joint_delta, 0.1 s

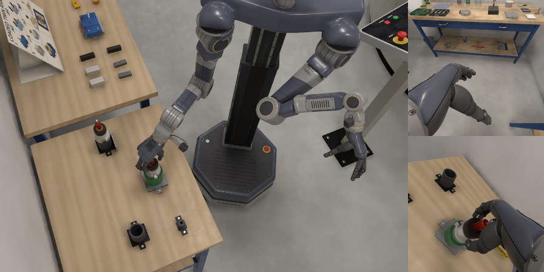R joints 56 9 -37 107 -10 -80 24, 438 -381 975, -1 0 -100, 73 -68 -1, 55, tips 15 11 124, 24 82 125, 6 81 125, -10 41 62, -22 40 56. L joints -43 51 75 134 -29 -99 5, 426 287 1153, 40 -38 -83, -56 -82 11, 96, tips 15 12 123, 21 -106 124, 4 -106 125, -13 -107 122, -28 -104 102. Torso joints 724. Base. Camera 1043 -180 2366, -48 -1 -88, -13 99 6

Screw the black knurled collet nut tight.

R565501535494701536181499t500500500i500500500m500500500r500500502l500500502 L499500500499500501501500 B500500500
